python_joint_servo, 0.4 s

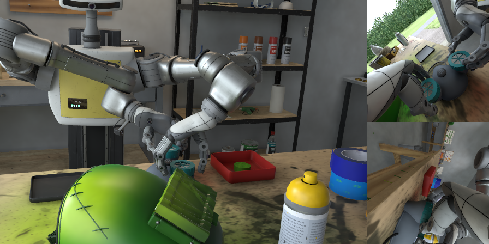R joints 109 20 -89 108 -157 51 -154, 553 245 64, 89 18 -42, -20 98 0, 53, tips 13 16 134, 25 85 135, 6 85 135, -11 79 131. L joints 85 65 -70 81 129 -76 -59, 678 270 70, -1 1 -100, 2 100 1, 71, tips 11 -7 133, 25 -95 136, 6 -94 136, -11 -93 131. Torso joints 603. Camera 1531 144 433, -95 14 -28, 13 99 5
right.servo_j([1.897, 0.352, -1.545, 1.887, -2.737, 0.895, -2.683])
right.gripper.move(0.053)
right.move_thumb(0.013, 0.016, 0.134)
right.move_index(0.025, 0.085, 0.135)
right.move_middle(0.006, 0.085, 0.135)
right.move_ring(-0.011, 0.079, 0.131)
left.servo_j([1.476, 1.135, -1.217, 1.419, 2.253, -1.330, -1.025])
left.gripper.move(0.071)
left.move_thumb(0.011, -0.007, 0.133)
left.move_index(0.025, -0.095, 0.136)
left.move_middle(0.006, -0.094, 0.136)
left.move_ring(-0.011, -0.093, 0.131)
torso.move(0.603)

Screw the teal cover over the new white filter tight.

right.servo_j([1.898, 0.354, -1.545, 1.885, -2.734, 0.892, -2.685])
right.gripper.move(0.039)
right.move_thumb(0.014, 0.038, 0.130)
right.move_index(0.024, 0.071, 0.133)
right.move_middle(0.006, 0.076, 0.133)
left.servo_j([1.591, 1.335, -1.489, 1.855, 1.781, -0.799, 0.048])
left.gripper.move(0.069)
left.move_thumb(0.011, -0.008, 0.134)
left.move_index(0.024, -0.094, 0.136)
left.move_ring(-0.011, -0.094, 0.131)
torso.move(0.602)
